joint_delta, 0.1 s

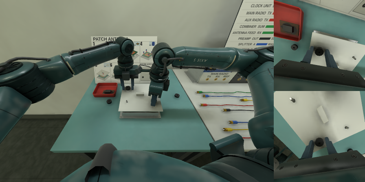R joints 99 52 -90 124 -81 93 -165, 365 -181 878, 0 0 -100, 84 -54 0, 38. L joints 94 -4 -86 63 93 -95 52, 489 -83 877, 0 -1 -100, -26 -96 0, 38. Torso joints 259. Base. Head -16 42. Camera 110 -23 1194, 71 -21 -67, -28 -96 0

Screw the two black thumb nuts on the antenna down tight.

R501500499500500500540482 L499500502500498499455482 B500500500 E501500
